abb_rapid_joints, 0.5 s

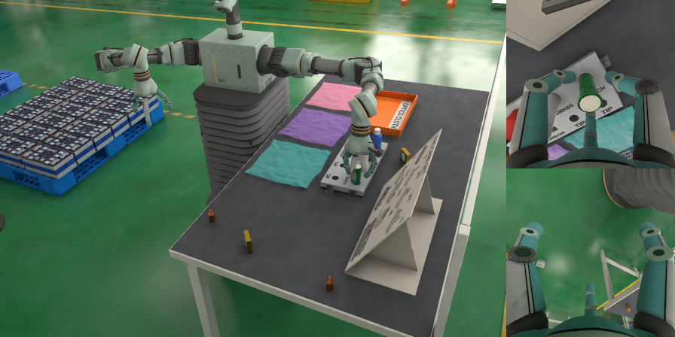R joints 98 44 -75 119 -124 133 119, 407 -195 166, 0 0 -100, 0 100 0, 142, tips 0 -82 147, 71 41 147, -71 41 147. L joints -34 94 34 82 -116 97 -36, 399 640 66, 16 1 -99, 99 -1 16, 50, tips 0 33 147, 29 -17 147, -29 -17 146. Torso joints 252. Base. Camera 1607 954 990, -70 -41 -58, -45 89 -9
T_ROB_R: MoveAbsJ [97.7,44.2,-74.6,119.1,-123.8,133.0,118.6], vmax, fine, tool0;
T_ROB_R: g_MoveTo 142.1;
T_ROB_R: Set_thumb [0.0,-81.8,146.7];
T_ROB_R: Set_index [70.7,40.8,146.7];
T_ROB_R: Set_middle [-70.7,40.8,146.7];
T_ROB_L: MoveAbsJ [-34.4,94.0,34.4,82.3,-116.2,97.3,-35.7], vmax, fine, tool0;
T_ROB_L: g_MoveTo 50.4;
T_ROB_L: Set_thumb [0.0,33.0,146.5];
T_ROB_L: Set_index [28.7,-16.6,146.5];
T_ROB_L: Set_middle [-29.1,-16.7,146.5];
Set_torso [252.0];
Set_base [0.0,0.0,0.0];

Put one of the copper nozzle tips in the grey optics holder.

T_ROB_L: MoveAbsJ [-26.8,95.7,35.1,80.5,-120.7,108.8,-42.8], vmax, fine, tool0;
T_ROB_L: g_MoveTo 53.7;
T_ROB_L: Set_thumb [0.0,34.9,146.5];
T_ROB_L: Set_index [30.7,-17.6,146.5];
T_ROB_L: Set_middle [-30.1,-17.8,146.5];
Set_base [-0.1,0.0,0.0];
